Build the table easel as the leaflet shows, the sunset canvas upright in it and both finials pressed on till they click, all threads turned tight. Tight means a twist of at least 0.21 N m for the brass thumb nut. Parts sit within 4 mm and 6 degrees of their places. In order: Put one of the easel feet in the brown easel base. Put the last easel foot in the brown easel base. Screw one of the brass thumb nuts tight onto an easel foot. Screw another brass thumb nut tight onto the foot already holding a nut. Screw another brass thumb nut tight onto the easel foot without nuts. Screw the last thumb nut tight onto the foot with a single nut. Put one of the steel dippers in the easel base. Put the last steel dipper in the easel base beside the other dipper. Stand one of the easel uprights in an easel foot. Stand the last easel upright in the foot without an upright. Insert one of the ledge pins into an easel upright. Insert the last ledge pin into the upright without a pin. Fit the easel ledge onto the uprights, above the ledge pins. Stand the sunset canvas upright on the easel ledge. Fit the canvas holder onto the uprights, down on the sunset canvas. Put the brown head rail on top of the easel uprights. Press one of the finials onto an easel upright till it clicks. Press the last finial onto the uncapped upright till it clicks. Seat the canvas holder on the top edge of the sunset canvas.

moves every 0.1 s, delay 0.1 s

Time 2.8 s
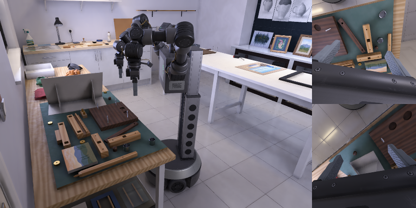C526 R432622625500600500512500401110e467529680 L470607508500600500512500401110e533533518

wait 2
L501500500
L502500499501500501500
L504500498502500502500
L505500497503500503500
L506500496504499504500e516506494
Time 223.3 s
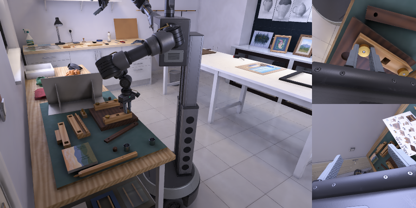C526 R384505650447550431493578562110e466495736 L451664555500600500430500429025e437571501

L500500500500560501500
L500500500500560501500e495492505
L500500500500560501500
L500500500500560501500
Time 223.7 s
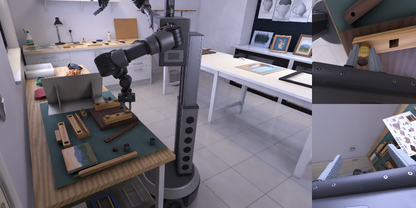C526 R384505651447550431493578562110e466495736 L451664555500600500400500509025e435567502

L500500500500560501500
L500500500500560501500e496492506
L501500500500560501500
L501500500500560501500
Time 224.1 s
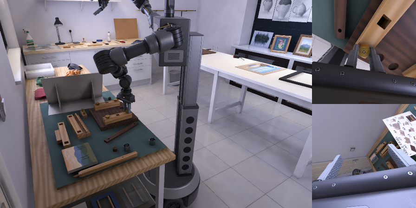C526 R384505651447550431493578562110e466495736 L451664555500600500428500570025e434565503

L501500500500561501500e496492506
L501500500500561501500
L501500500500560501500
L501500499500560501500e500500499
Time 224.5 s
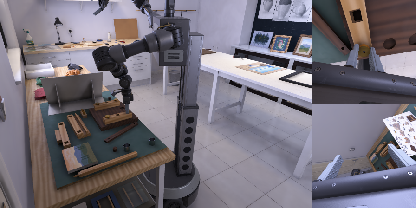C526 R384505651447550431493578562110e466495736 L451664555500600500499500600025e432562506

L501500499500560500500
L501500499500560500500
L501500499500560500500
L501500499500561501500e501502497
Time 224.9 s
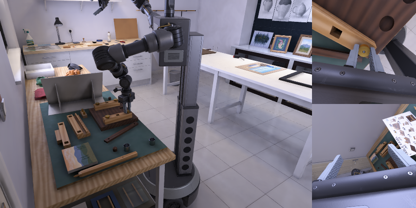C526 R384505651447550431493578562110e466495736 L451664555500600500570500572025e432561507

L501500499500561501500
L501500499500560500500
L501500499500560500500e499498501
L500500499500560501500e503505496
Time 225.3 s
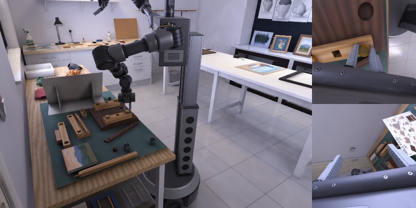C526 R384505651447550431493578562110e466495736 L451664555500600500600500491025e432561507

L500500498500561501500
L500500499500561501500
L500500499500560501500
L500500499500557501500
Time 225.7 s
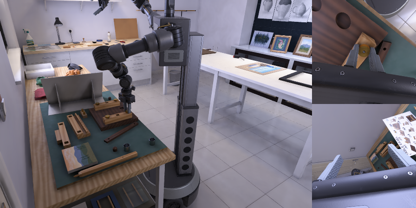C526 R384505651447550431493578562110e466495736 L451664555500600500571500429025e432561507

L500500499500539501500
hold
hold
hold
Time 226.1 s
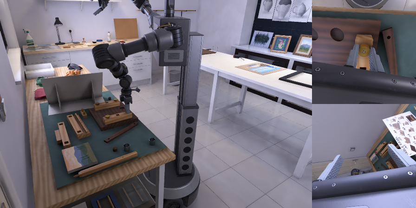C526 R384505651447550431493578562110e466495736 L451664555500600500534500406025e431559508

L500500499500500501510
hold
hold
L500500500
L500500500500496500500
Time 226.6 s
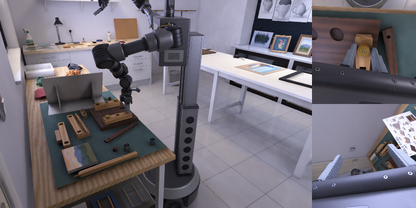C526 R384505651447550431493578562110e466495736 L451664555500600500534500406035e431559508

L500500500500478500500
L500500500500458500500
L500500500500444500500
L500500500501440500500e503506494
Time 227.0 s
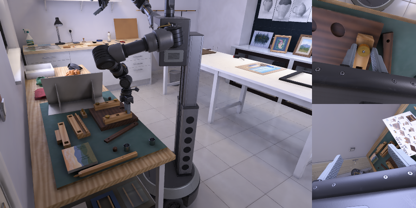C526 R384505651447550431493578562110e466495736 L451664555500600500564500423035e432562507

L500500500501439500500
L500500500500440500500
L500500500500440499500
L500500500500440500500
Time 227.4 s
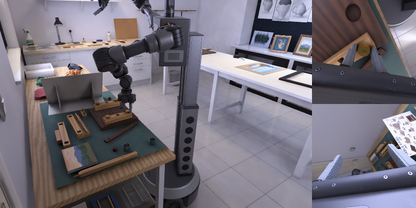C526 R384505651447550431493578562110e466495736 L451664555500600500600500491035e433564505

L500500500500439500500
L500500500500440500500
L500500499500439500500e503506495
L500500500500439500500
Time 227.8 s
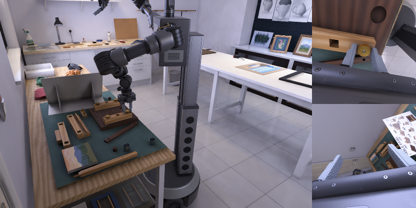C526 R384505651447550431493578562110e466495736 L451664555500600500583500556035e435567503

L500500500500440500500
L500500500501440500500
L501500500500440500500
L500500500500439500500e503505498
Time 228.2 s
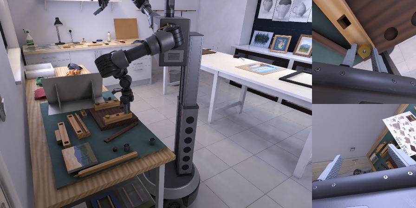C526 R384505651447550431493578562110e466495736 L451664555500600500509500600035e437571501

L500500500500440500500
L500500500500440500500e500500500
L501500500500440499500e498497501
L500499500500439499500
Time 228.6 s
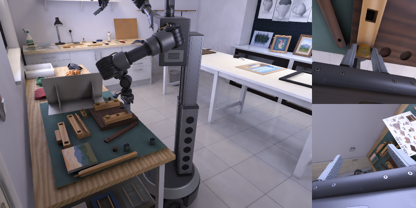C526 R384505651447550431493578562110e466495736 L451664555500600500436500576035e437571501

L500500500501440500500e501501498
L500500500500440500500
L500500499500440500500e498496502
L500500500500440499500
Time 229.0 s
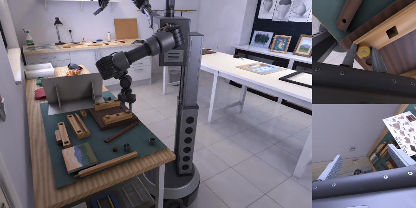C526 R384505651447550431493578562110e466495736 L451664555500600500402500518035e438572500

L500500500500440500500e500500500
L501500500500440500500
L500499500500440500500e501503499
L500500500501443500482e498496501
